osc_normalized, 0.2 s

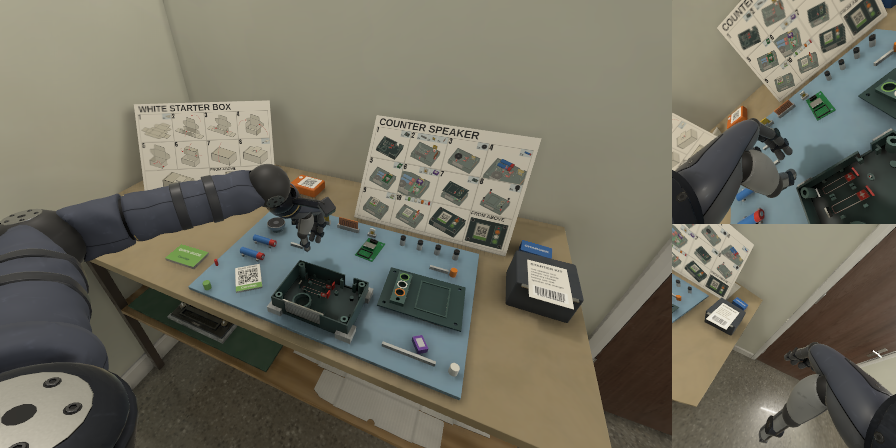R 500 -304 312, 0 0 -100, 100 0 0, 96, tips 15 -12 123, 21 106 124, 4 106 125, -13 107 122, -28 104 102. L 556 395 94, -1 0 -100, -99 -14 1, 20, tips 15 -29 124, 24 -64 125, 7 -64 125, -10 -40 66, -22 -39 60. Base. Head 33 37. Camera 123 47 560, 67 43 -60, 54 -84 0

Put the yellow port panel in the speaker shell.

[0.000, 0.000, 0.000, 0.000, 0.000, 0.000, -1.00, 0.000, 0.000, 0.000, 0.000, 0.000, 0.000, 0.000, 0.000, 0.000, 0.000, 0.000, 0.000, 0.000, 0.000, 0.000, 0.245, 0.124, 0.010, 0.000, 0.000, 0.000, 0.59, 0.000, 0.000, 0.000, 0.000, 0.000, 0.000, 0.000, 0.000, 0.000, 0.000, 0.000, 0.000, 0.000, 0.000, 0.000, 0.000, 0.000, 0.000, 0.000, 0.000]
